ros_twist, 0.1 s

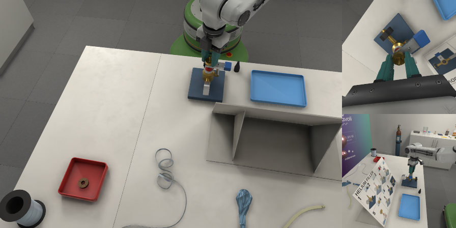R 795 50 143, 0 0 -100, 49 87 0, 29. Base. Camera 1486 84 829, -54 -14 -83, -21 98 -3

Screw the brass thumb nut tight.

twist: {linear: {x: 0.000, y: 0.000, z: 0.000}, angular: {x: -0.01, y: -0.01, z: -2.00}}
gripper: {position: 0.000}
cmd_vel: {linear: {x: 0.000, y: 0.000}, angular: {z: 0.00}}
